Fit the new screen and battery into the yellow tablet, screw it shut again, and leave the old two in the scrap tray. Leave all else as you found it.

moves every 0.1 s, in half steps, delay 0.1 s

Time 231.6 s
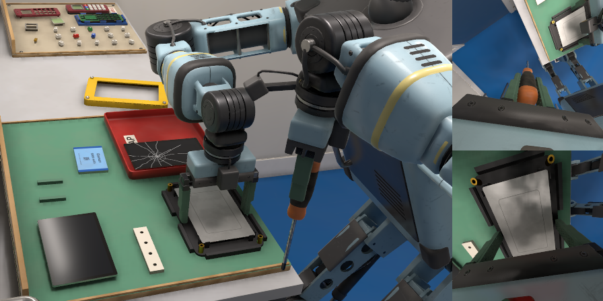C531 R517672474502600500594499535110e488622547 L541618424499600500533500594029e589580365

R500500500500500500488
hold
hold
hold
R500498500
R500486500
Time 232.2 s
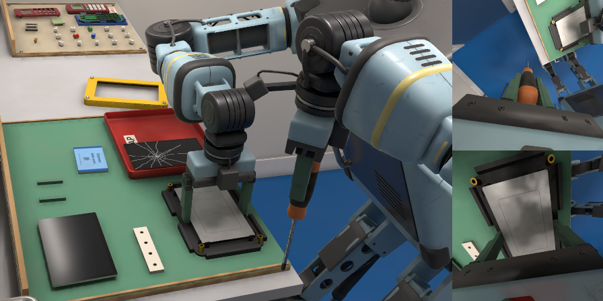C531 R517672474502600500594499535099e488622547 L541618424499600500533500594029e589580365

R498470504
R490456518500502500500
R480454537
R466472570500504500500
R452490597500506500500
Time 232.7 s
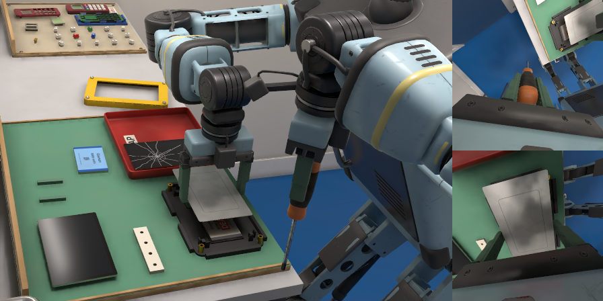C531 R514663480502600499594499534099e487618551 L541618424499600500533500594029e589580365

R447500606500508500500
R448500608501508498500
R449500606503506499500
R448500608502506501500e532480617
R449500606502508501500
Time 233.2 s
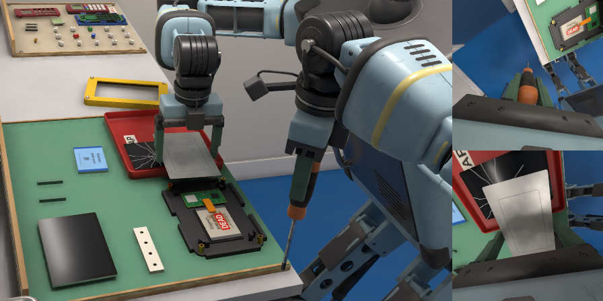C531 R500662509502600499596499528099e489617583 L541618424499600500533500594029e589580365

R447500606501508498500
R447500606501506498500
R449500606502506501500
R447500606502508501500
R448500604501508498500
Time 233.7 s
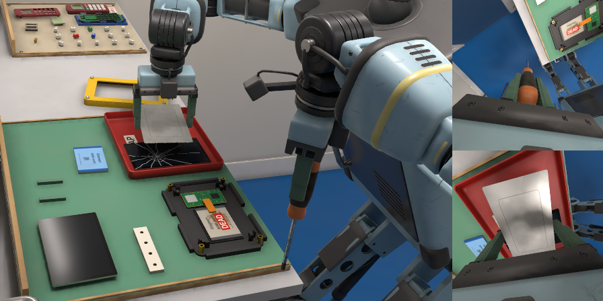C531 R486662538501600499598499522099e503612611 L541618424499600500533500594029e589580365

R449500606501508498500
R447500606500506500500
R447500606502506501500
R448500604502508501500
R447498606500508500500
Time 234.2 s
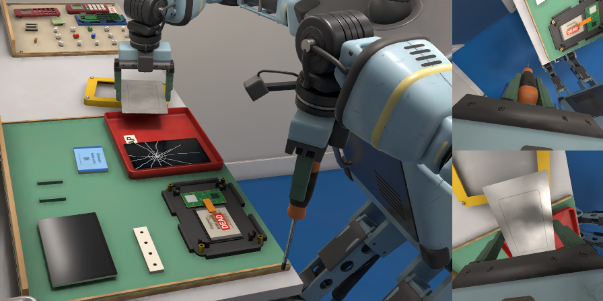C531 R473662564502600499599498516099e518608626 L541618424499600500533500594029e589580365

R449502602500506500500
R458516586500506500500
R469530561
R485544533502502501500
R495548509
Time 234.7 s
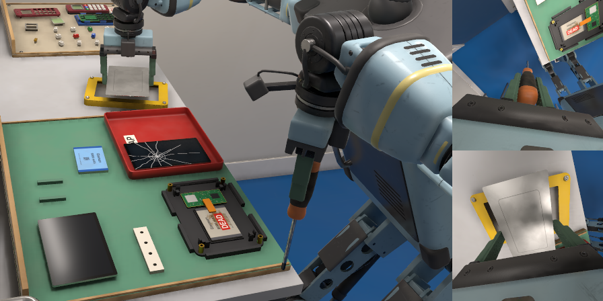C531 R460667590502600499599498510099e525607631 L541618424499600500533500594029e589580365

R500540500
R501524498
hold
R501502498500500500497
R500502500
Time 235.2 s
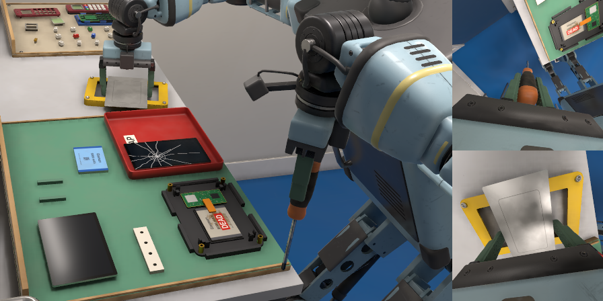C531 R460674590501600499600499510099e525608631 L541618424499600500533500594029e589580365

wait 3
R500502500501500498511
hold
R500500500
hold
hold
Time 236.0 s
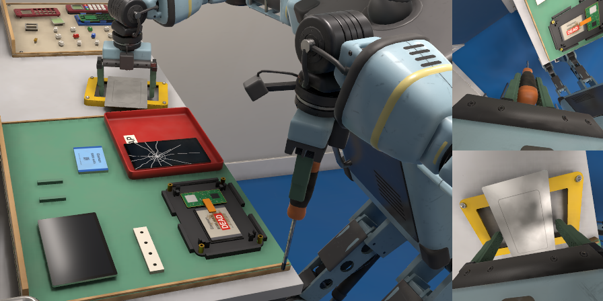C531 R460674590502600500600498510110e524608631 L541618424499600500533500594029e589580365

hold
R500498500
R500486500
R501468498
R504448493
R510440478
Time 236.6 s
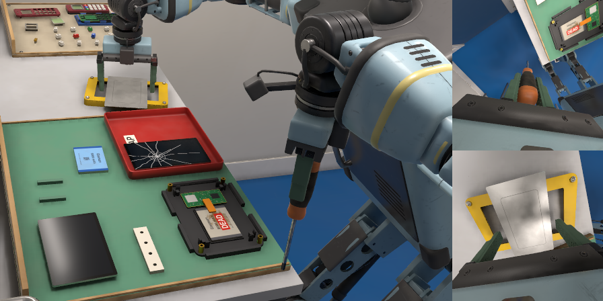C531 R460669590502600500600498510110e525608631 L541618424499600500533500594029e589580365

R528460445500496500500e494490499
R543486412500492500500
R549498397500492500500
R554504393500492500500
R555504395498494499500
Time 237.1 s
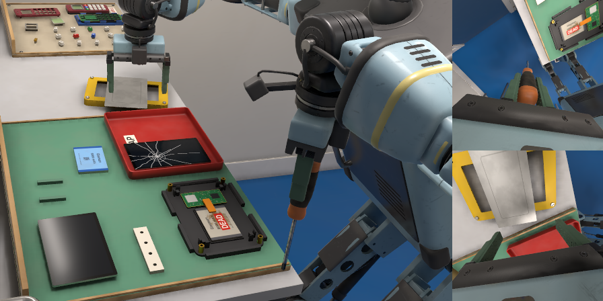C531 R468662573502600500599499514110e521607629 L541618424499600500533500594029e589580365

R552502396498494499500
R553502394500492500500e446510452
R553502394499492502500
R551502394497492501500
R553504394498492499500
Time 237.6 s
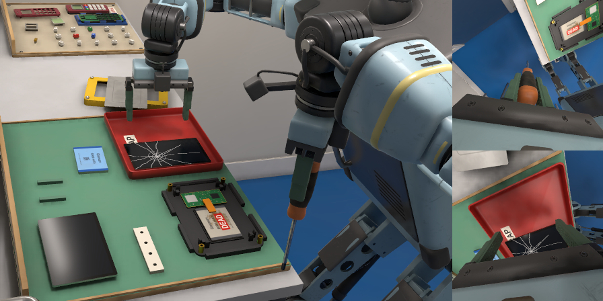C531 R483663544501600500598499521110e508611617 L541618424499600500533500594029e589580365

R553502394500492500500
R553502394500494500500e443514403
R553502394498494499500e450510395
R551502394498492499500
R551502394498492499500
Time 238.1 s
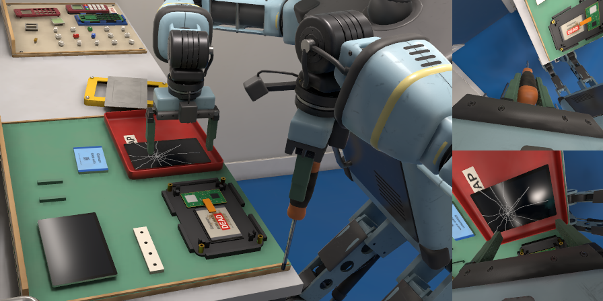C531 R499664512502600500596498528110e492615592 L541618424500600500533500594029e589580365

R552502396500492500500
R552502401499492502500
R545502409497494501500
R534502430498496499500
R523502453500496500500
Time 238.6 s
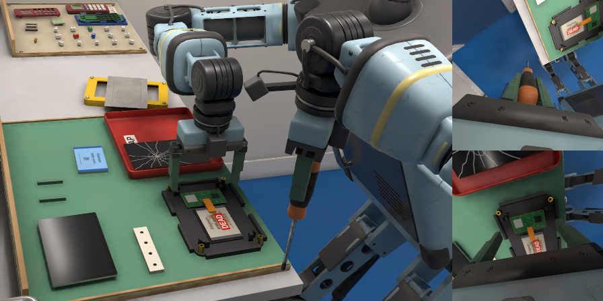C531 R512664485502600500594499534110e486619560 L541618424499600500533500594029e589580365

R512500477
hold
hold
hold
hold
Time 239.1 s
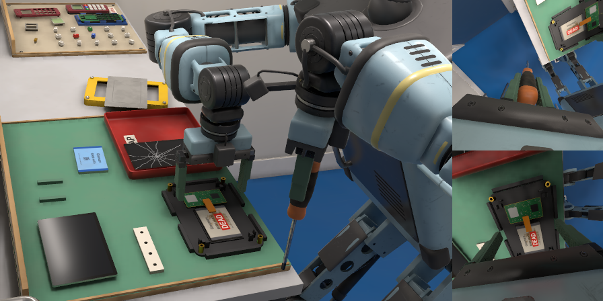C531 R514664481501600500594499535110e486619553 L541618424499600500533500594029e589580365

R500506500498500499460
R500510500498500499460
R499512502500500500460
R499512502502500501460
R500512500500500500460
